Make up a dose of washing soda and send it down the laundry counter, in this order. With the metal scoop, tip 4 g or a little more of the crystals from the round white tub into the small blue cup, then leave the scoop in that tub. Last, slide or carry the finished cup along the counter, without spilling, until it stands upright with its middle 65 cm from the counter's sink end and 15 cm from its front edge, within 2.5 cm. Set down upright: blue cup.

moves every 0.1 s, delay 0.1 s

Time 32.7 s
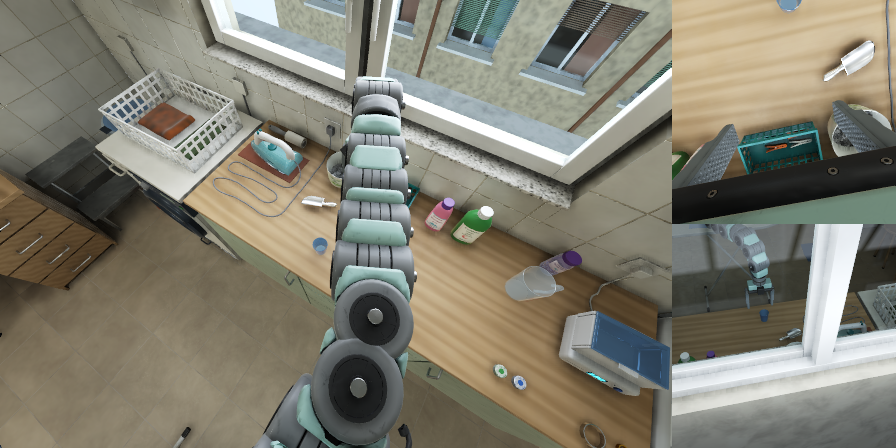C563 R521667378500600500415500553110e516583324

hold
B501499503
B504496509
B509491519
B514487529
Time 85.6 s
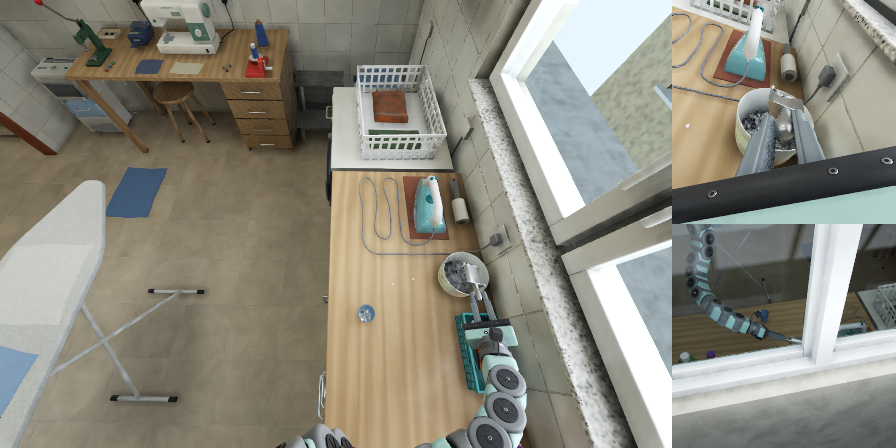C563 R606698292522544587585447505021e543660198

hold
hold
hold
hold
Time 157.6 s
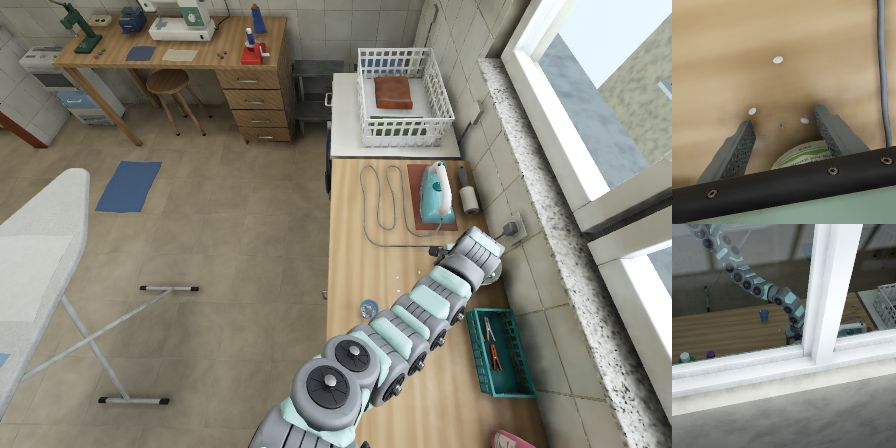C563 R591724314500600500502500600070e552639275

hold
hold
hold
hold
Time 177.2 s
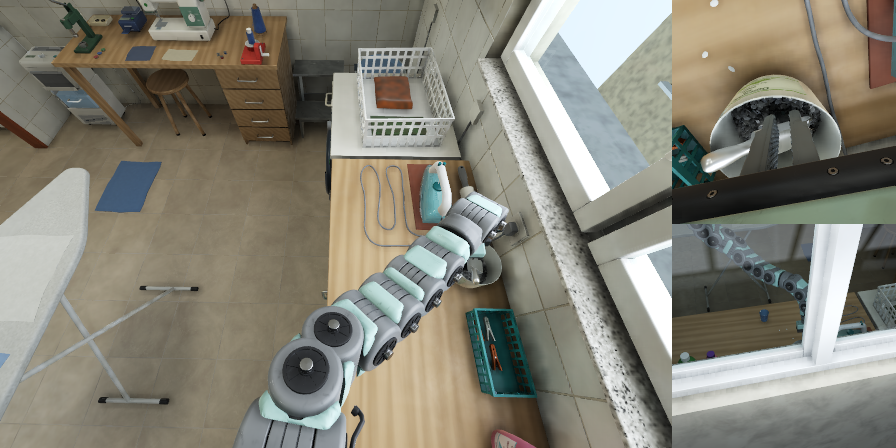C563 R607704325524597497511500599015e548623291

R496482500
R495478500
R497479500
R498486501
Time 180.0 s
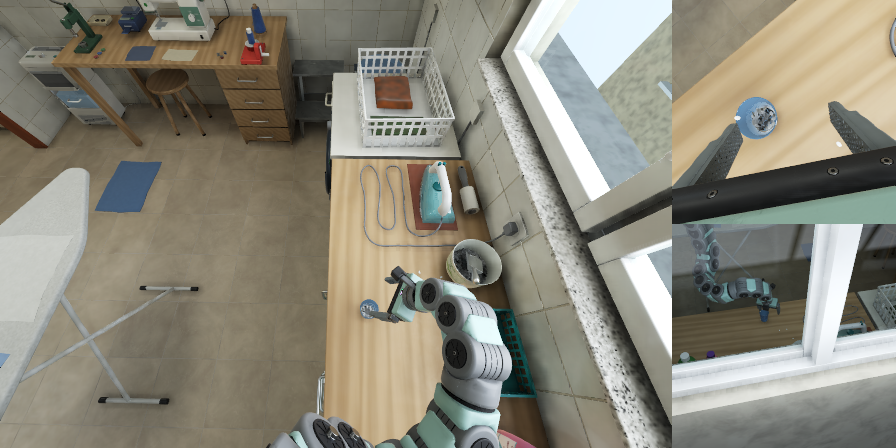C563 R532700289464591520547500588101e552637222

R476508489504504507500
R483505493503503505500
R492502497
hold
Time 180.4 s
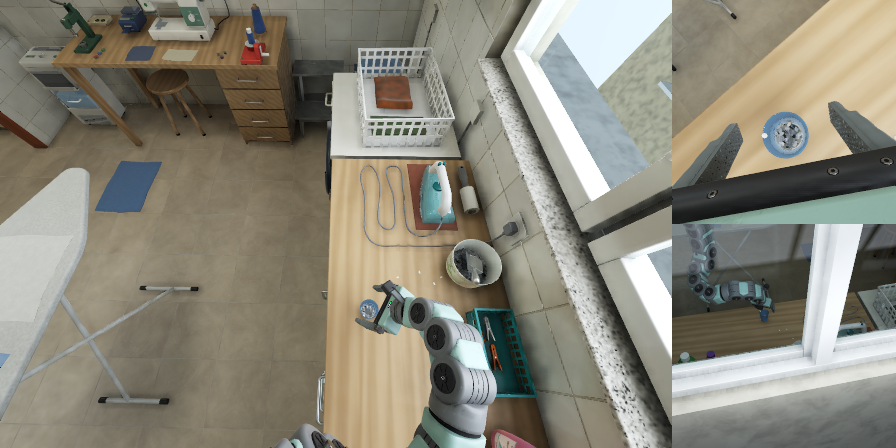C563 R524703285458587525552500585101e547642213

hold
R499508500500500501460
R498516500501500501460
R498521500501500501460
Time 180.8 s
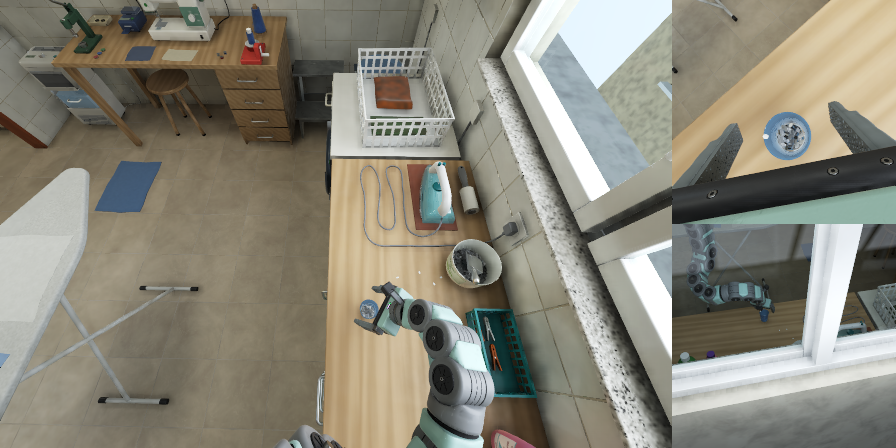C563 R523705285457586526552501585101e546644212

R499521501
R500519501500500499460
R500516500500500499465
R500509499500500499500
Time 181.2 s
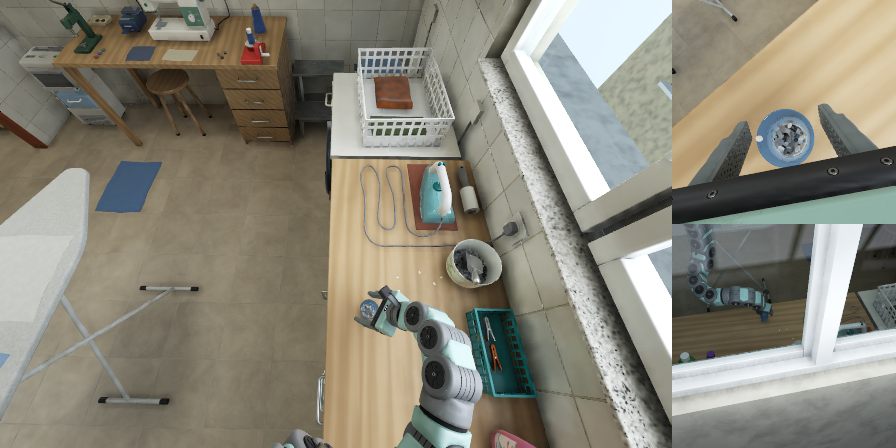C563 R523714285456586526552501586074e543649212

R500503499
hold
hold
hold
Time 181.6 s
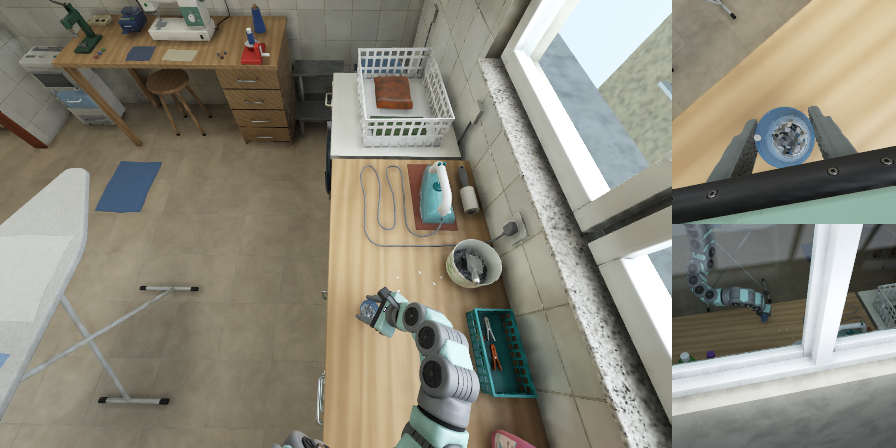C563 R523715285457586526552500586057e543649212

R500500500500500500495
hold
hold
hold
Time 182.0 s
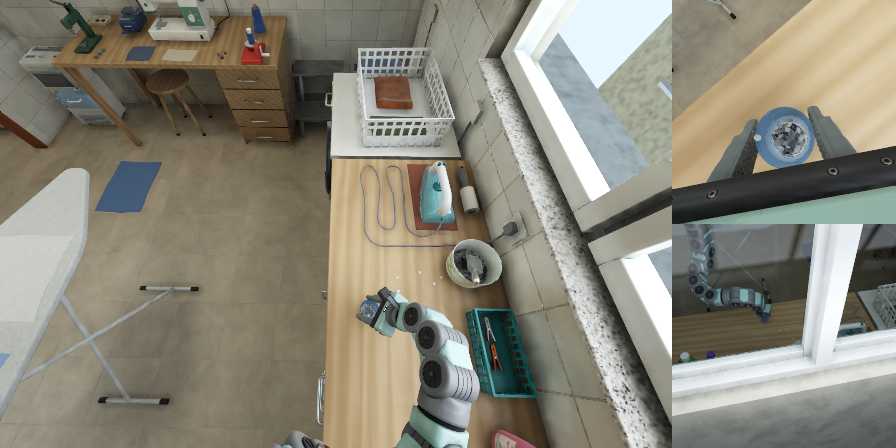C563 R523715285457586526552500586056e543649212

hold
R500498498
R500495496
R500493491500502500500
R502492486499503500500e494499484
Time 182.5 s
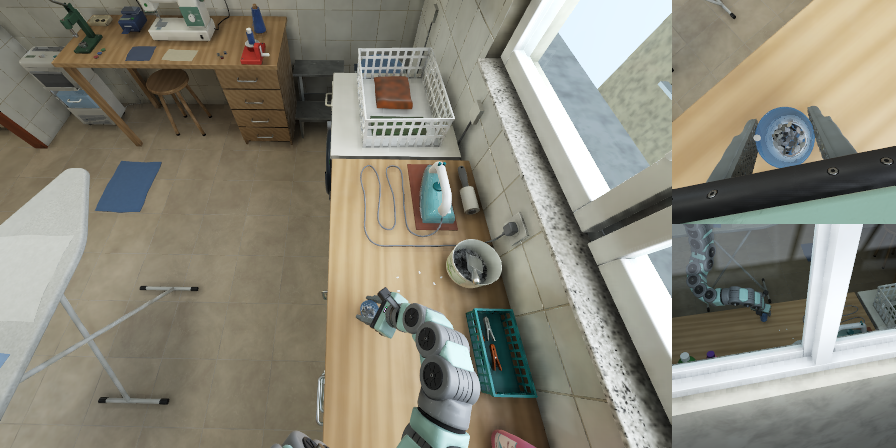C563 R523714284457586526552500586056e543649211

R504492476499506500500e491498474
R505492470500508500500
R507495462500511501500
R506495460500512501500
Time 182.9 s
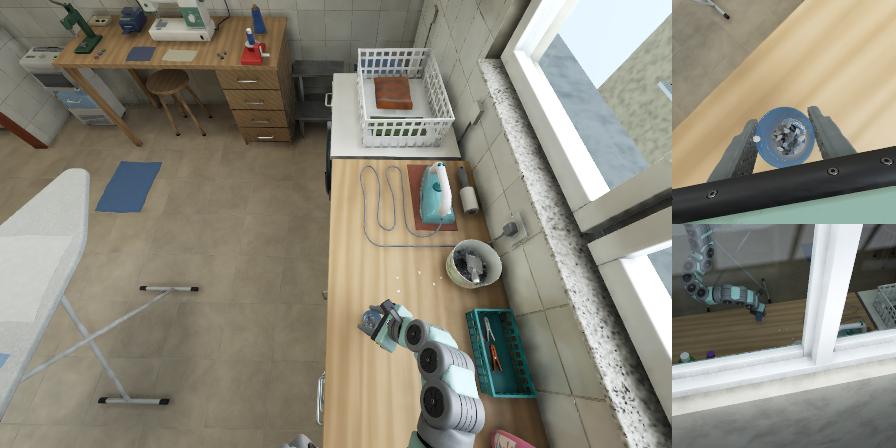C563 R524711275460587529559500581056e539647200

R507496459500513501500e474494456
R506497462500512501500e468501462
R506497463500512501500e467500466
R506498462500512501500e465501470
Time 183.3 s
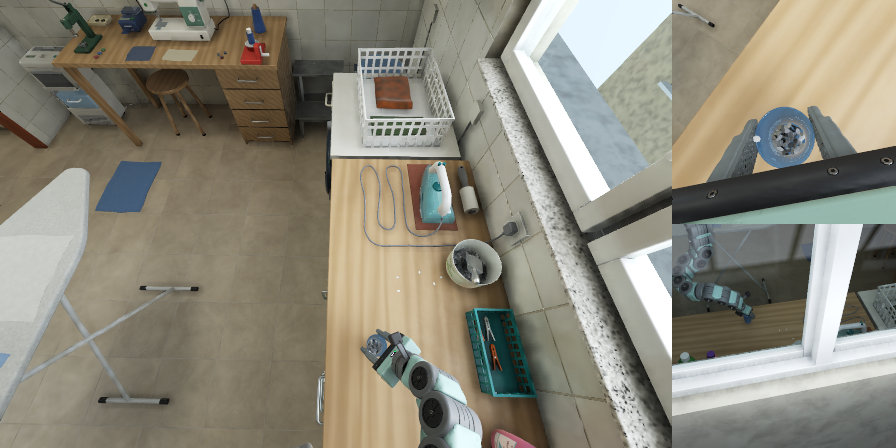C563 R527709258466587536573500569056e528644182

R505498461500512500500e462503474
R504499460500512500500e462500476
R505499459500512500500e460504481
R504500458500512500500e461504485
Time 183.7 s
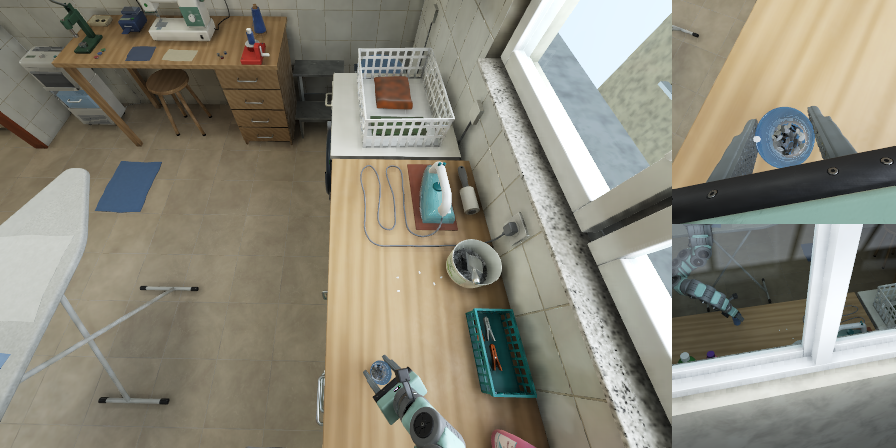C563 R528708244472587541582499557056e512644170

R502500458499512501500e463502487
R503500457499513500500e468498488
R503500456499513500500e468500491
R502500455500512500500e473499490
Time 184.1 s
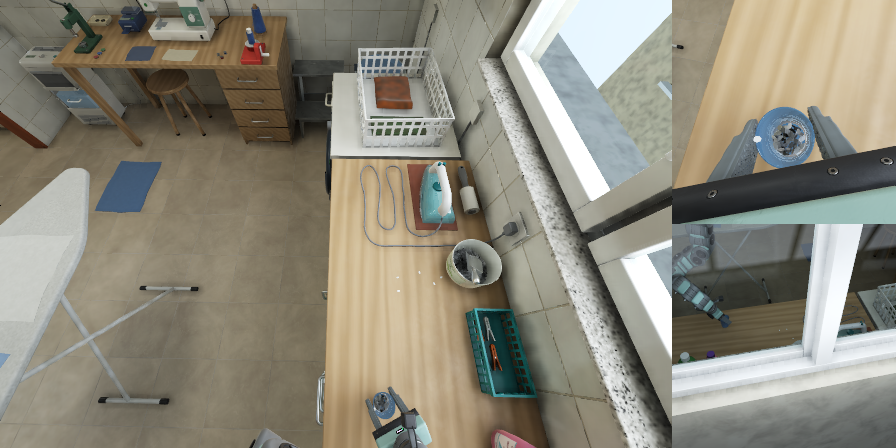C563 R530708224481587546592500538056e495645164

R503500455500512500500
R503501454499513500500
R502501455499514500500
R501502456499513500500e481499492
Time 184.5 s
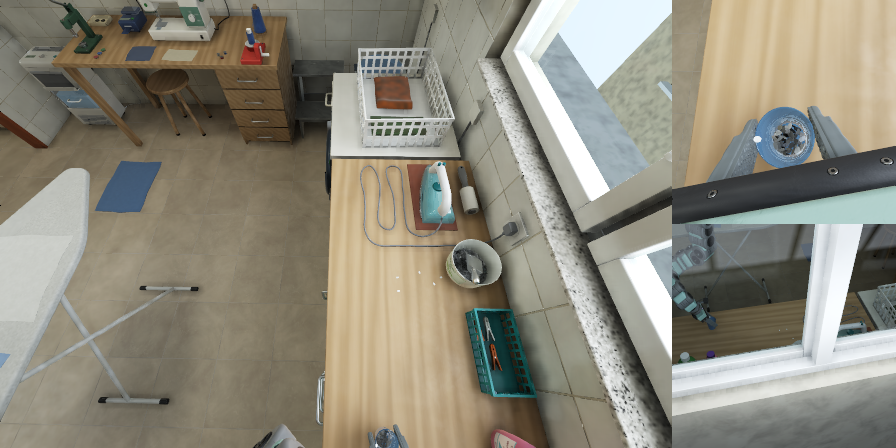C563 R530708207489586549597500523056e484644159

R500503455499513500500e484503494
R499503455499513500500e486503493
R498504454499513500500
R497504455499513500500
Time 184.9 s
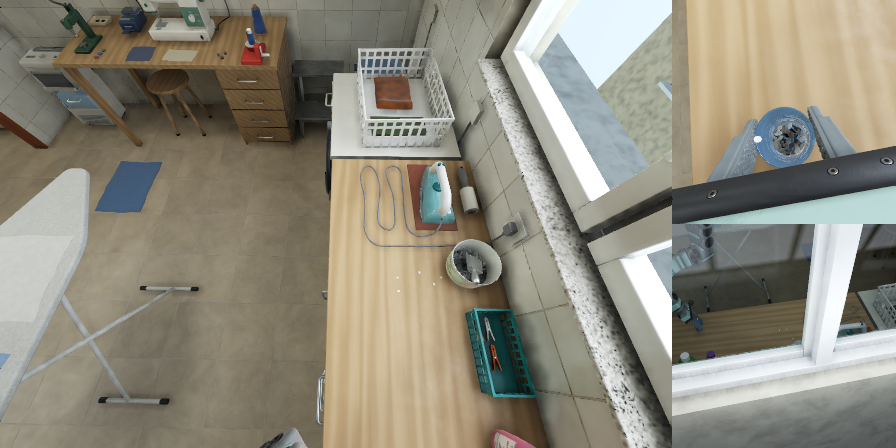C563 R530709186500586550600500501056e476644156

R497504455499513500500
R497504457499512500500
R497505460499511500500
R498506467499509500500
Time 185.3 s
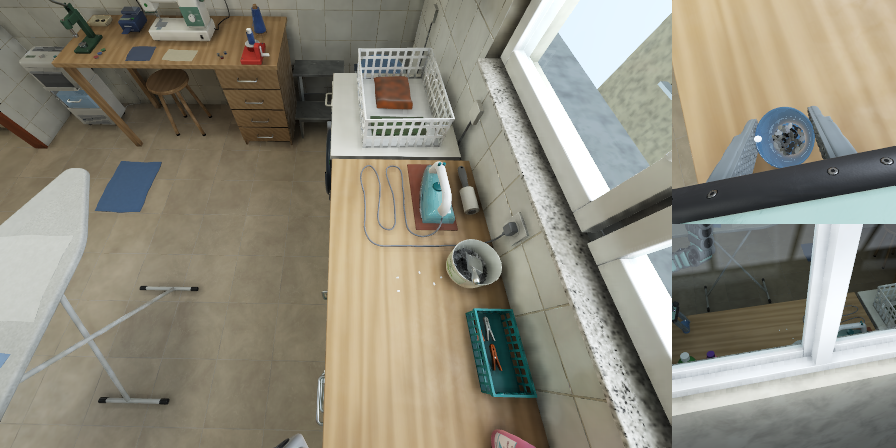C563 R528711168509586550598500482056e471643152

R499507476499506500500
R500508487499503501500
R501508494499502501500
R501506498
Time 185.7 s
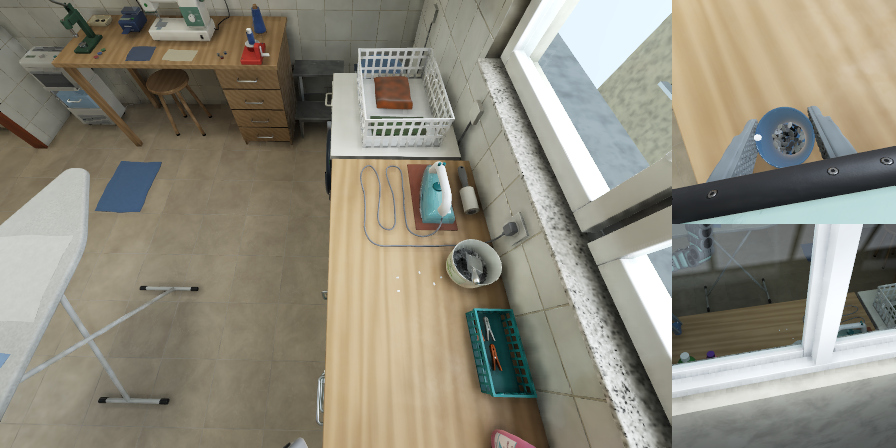C563 R527714157514586548596500473056e471644149

R500504499
hold
hold
hold
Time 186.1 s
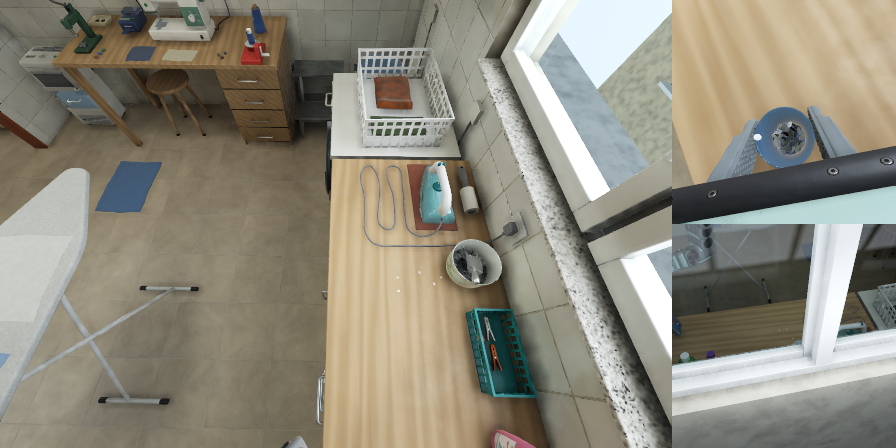C563 R527715157514587548596500472056e471644149

hold
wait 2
R500500500500500500540
R500500500500500500540
R500500500500500500540
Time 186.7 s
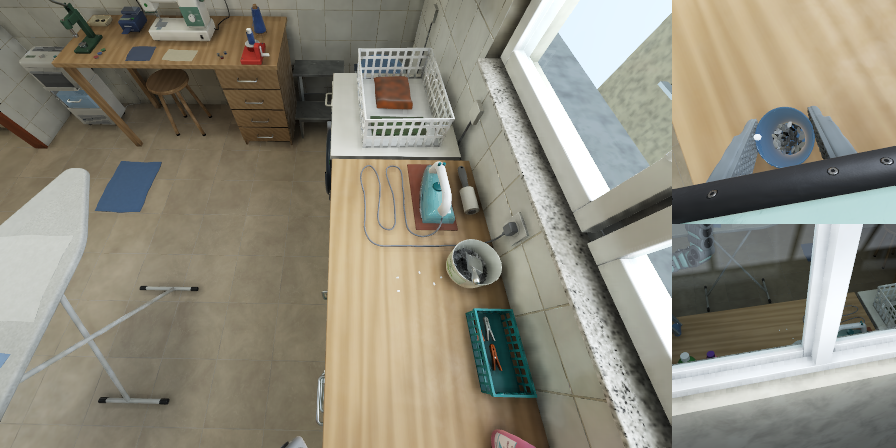C563 R527715157514587548596500472056e471644149

R500500500500500500540
R500500500500500500538
hold
hold
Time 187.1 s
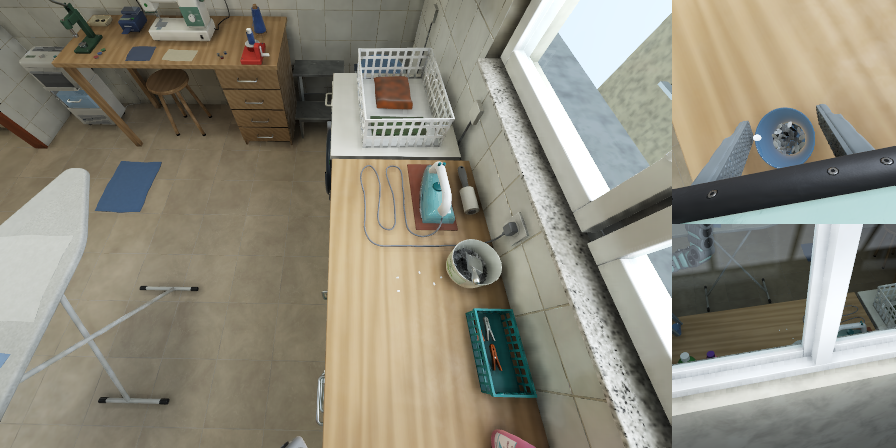C563 R527716157514587548596500472079e471644149

hold
hold
hold
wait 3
R501498500
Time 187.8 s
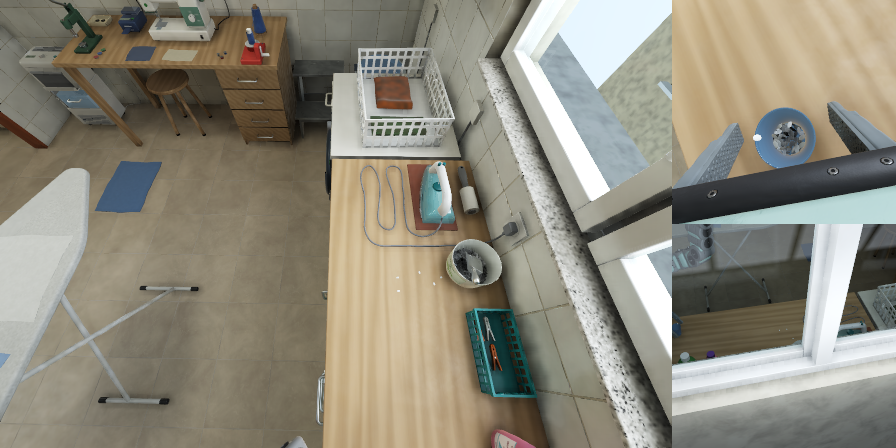C563 R527716157514587548596500472099e471644149

R500493500
R500485500
R499477500
R500471500
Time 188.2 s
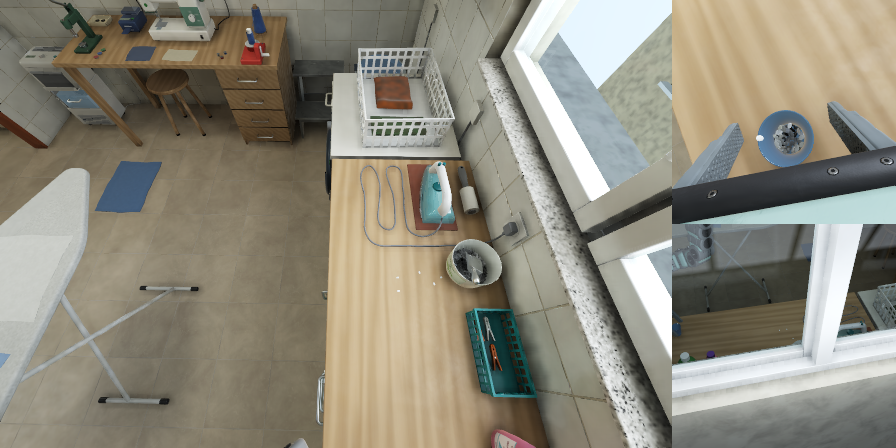C563 R528712157514587547596500472099e470643149

R499466501
R500460501
R500460500
R499467500
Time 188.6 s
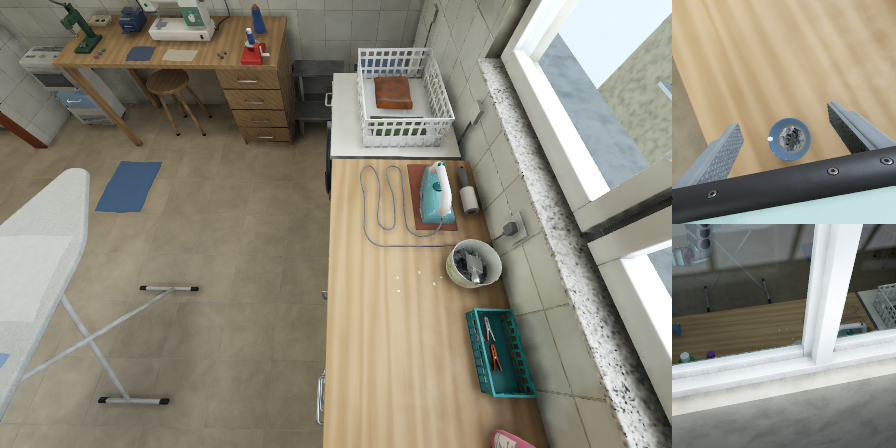C563 R528696156514587547596500472099e469636146

R499478501
hold
hold
R500500501
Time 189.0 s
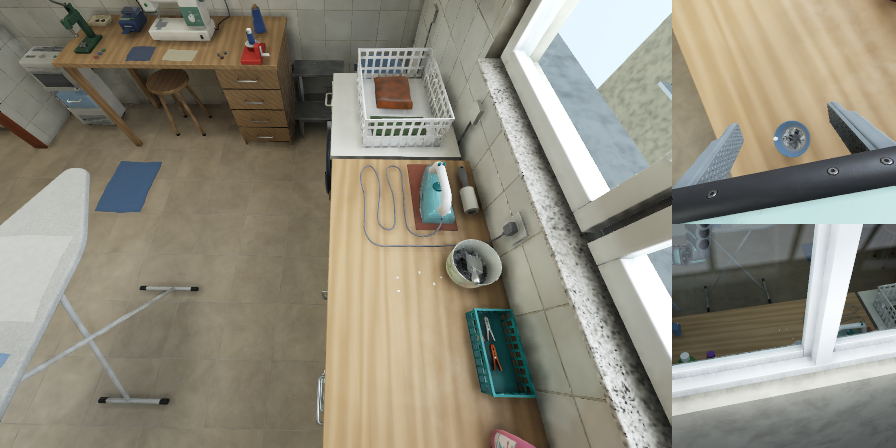C563 R527688157514587547596500472099e468629143

hold
hold
hold
hold
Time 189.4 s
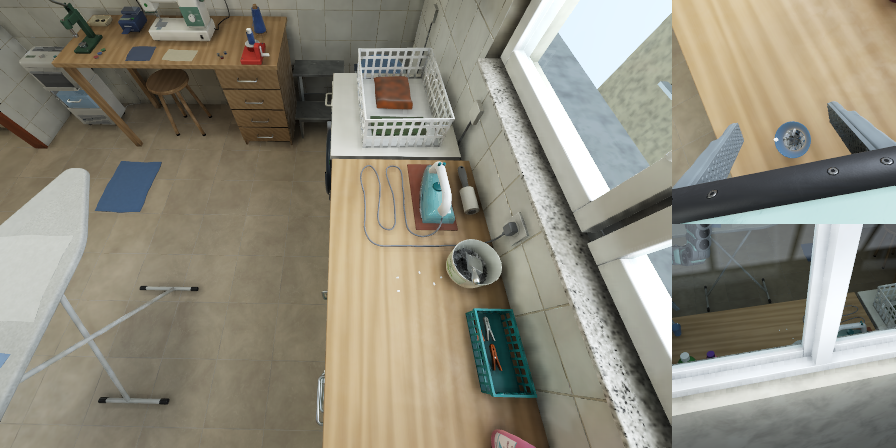C563 R527688157514587548596500472099e468629143

hold
hold
hold
hold
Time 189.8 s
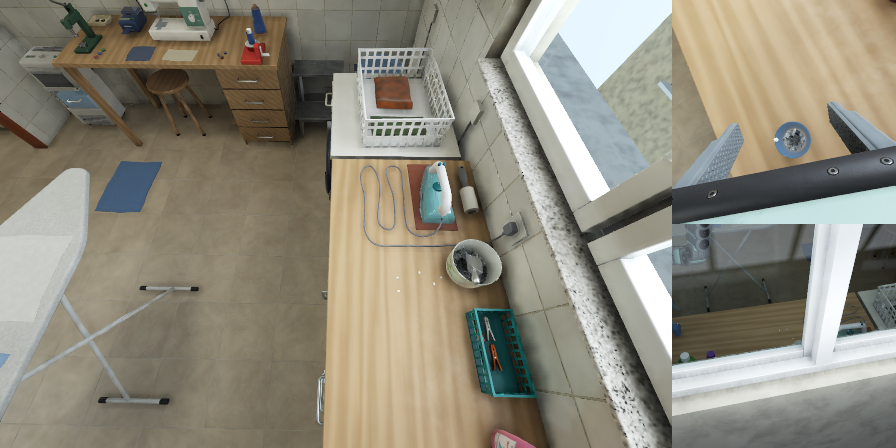C563 R527688157514587548596500472099e468629143

done
